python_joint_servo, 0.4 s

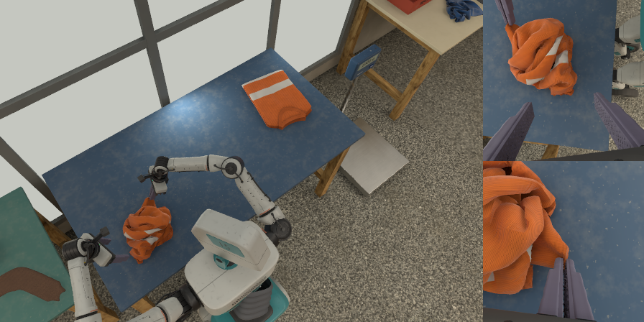R joints 114 1 -120 61 -44 61 -28, 567 69 65, 9 33 -94, 96 -28 -1, 3. L joints 2 127 21 99 -32 90 -54, 362 313 259, 8 -33 -94, -97 -23 0, 90. Torso joints 211. Base. Camera -229 217 1684, 37 -32 -87, -62 -79 3
right.servo_j([1.994, 0.021, -2.098, 1.060, -0.771, 1.063, -0.484])
right.gripper.move(0.003)
left.servo_j([0.029, 2.216, 0.358, 1.735, -0.567, 1.576, -0.951])
left.gripper.move(0.090)
torso.move(0.211)
base.move(0.000, 0.000, 0.000)

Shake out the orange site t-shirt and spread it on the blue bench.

right.servo_j([1.990, 0.016, -2.084, 0.998, -0.763, 1.111, -0.519])
right.gripper.move(0.001)
